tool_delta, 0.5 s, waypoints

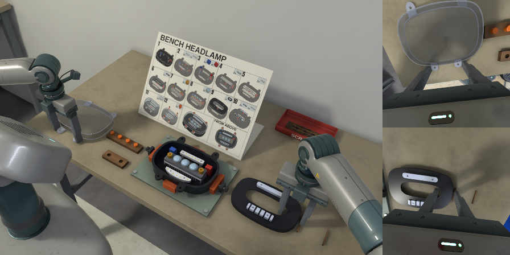R 294 818 501, 0 100 0, 84 0 -55, 52. L -408 826 813, 1 100 0, 84 -1 -54, 98. Camera 840, 1 70 72, 100 -2 0

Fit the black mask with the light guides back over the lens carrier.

R500500500500500500448 L500500500500500500490
